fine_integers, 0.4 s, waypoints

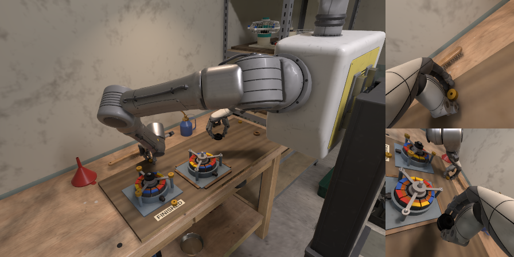R 487 -83 141, 0 0 -100, 71 70 0, 34, tips 14 25 134, 26 75 135, 7 74 135, -11 46 60. L 690 195 34, 0 -1 -100, -100 -1 0, 39, tips 14 -23 134, 25 -78 135, 7 -78 135, -11 -43 72. Base. Camera -173 654 709, 67 -58 -47, -67 -74 -4
48718,-8283,14120,12151,28939,27,3371,1436,2469,13362,2586,7499,13523,733,7421,13463,-1117,4628,6011,69045,19500,3414,22240,-22128,71,3872,1406,-2308,13398,2543,-7758,13546,701,-7842,13532,-1076,-4328,7162,0,0,0

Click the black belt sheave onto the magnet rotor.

46766,526,15514,12290,28901,5,1895,1733,5697,12304,2379,5772,13056,660,5925,12871,-1108,4616,6016,69045,19534,3403,22230,-22121,79,3879,1384,-2325,13402,2547,-7751,13533,705,-7781,13496,-1077,-4260,7134,9,-10,4
